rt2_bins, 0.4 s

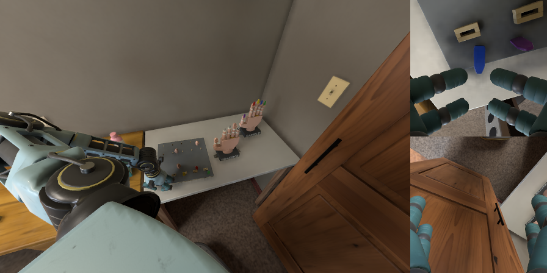R 398 -189 605, 0 0 -100, 0 100 0, 112, tips 19 -66 131, 19 66 131, -19 66 131, -19 -66 131. L 202 391 22, -1 -1 -100, 54 -84 0, 20, tips 19 18 109, 19 -18 109, -19 -18 109, -19 18 109. Base. Head 39 46. Camera 115 52 651, 54 44 -71, 63 -78 0

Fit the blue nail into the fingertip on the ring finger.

0 128 128 128 128 128 128 0 128 128 128 128 128 128 128 128 128 128 128 128 127 128 116 128 128 128 210 128 128 128 128 128 128 128 128 128 128 128 128 128 128 128 128 128
